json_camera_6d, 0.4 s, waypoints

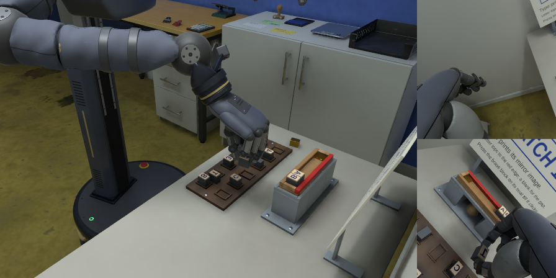R 72 34 658, 0 84 55, 92 22 -34, 8, tips 15 30 124, 15 62 126, 6 44 69, -10 40 60, -21 40 55. L 176 -354 849, 0 84 54, -92 -22 34, 96, tips 15 12 123, 21 -106 124, 4 -106 125, -13 -107 122, -28 -104 102. Base. Camera 481, 0 -84 -54
{"right": {"position": [0.072, 0.034, 0.658], "rotation": [0.403, -0.502, 0.765, 0.915, 0.217, -0.339], "gripper": 0.008, "thumb": [0.015, 0.030, 0.124], "index": [0.015, 0.062, 0.126], "middle": [0.006, 0.044, 0.069], "ring": [-0.010, 0.040, 0.060], "little": [-0.021, 0.040, 0.055]}, "left": {"position": [0.176, -0.354, 0.849], "rotation": [-0.402, 0.499, -0.768, -0.916, -0.219, 0.337], "gripper": 0.096, "thumb": [0.015, 0.012, 0.123], "index": [0.021, -0.106, 0.124], "middle": [0.004, -0.106, 0.125], "ring": [-0.013, -0.107, 0.122], "little": [-0.028, -0.104, 0.102]}, "base": [0.000, 0.000, 0.000]}

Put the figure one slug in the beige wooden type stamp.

{"right": {"position": [0.157, 0.007, 0.641], "rotation": [0.495, -0.474, 0.728, 0.869, 0.270, -0.416], "gripper": 0.000, "thumb": [0.017, 0.045, 0.120], "index": [0.017, 0.048, 0.121], "middle": [0.006, 0.044, 0.064], "ring": [-0.010, 0.041, 0.057], "little": [-0.021, 0.041, 0.052]}, "left": {"position": [0.177, -0.353, 0.850], "rotation": [-0.402, 0.498, -0.768, -0.916, -0.219, 0.337], "gripper": 0.096, "thumb": [0.015, 0.012, 0.123], "index": [0.021, -0.106, 0.124], "middle": [0.004, -0.106, 0.125], "ring": [-0.013, -0.107, 0.122], "little": [-0.028, -0.104, 0.102]}, "base": [0.000, 0.000, 0.000]}
